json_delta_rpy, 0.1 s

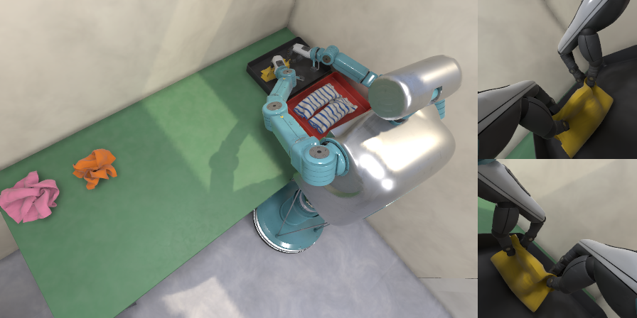R 658 -185 892, 32 21 -92, 87 31 37, 0, tips 15 35 125, 21 50 125, 4 51 126. L 646 -92 879, 37 -17 -91, -90 20 -40, 1, tips 15 -31 124, 20 -46 124, 5 -47 126. Base. Camera -41 664 1939, 28 -30 -91, -49 -86 13

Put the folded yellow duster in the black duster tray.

{"right": {"position": {"x": -6.1, "y": -1.4, "z": -4.8}, "rotation": {"roll": -0.3, "pitch": 0.7, "yaw": -0.6}}, "left": {"position": {"x": -5.5, "y": -1.5, "z": -3.8}, "rotation": {"roll": 0.3, "pitch": 0.2, "yaw": -0.4}, "grip": 0.00}}
